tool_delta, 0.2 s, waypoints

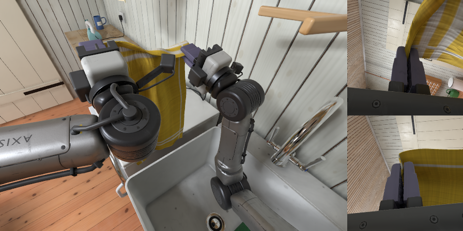R 37 167 388, -60 -28 75, -16 96 23, 3. L -141 117 277, -50 -27 82, -16 96 22, 2. Base. Head -25 45. Camera 1435, 0 71 70, 100 0 0

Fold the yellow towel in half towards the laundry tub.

R501509495500500500502 L500508495500500500499 B500500500 E500500
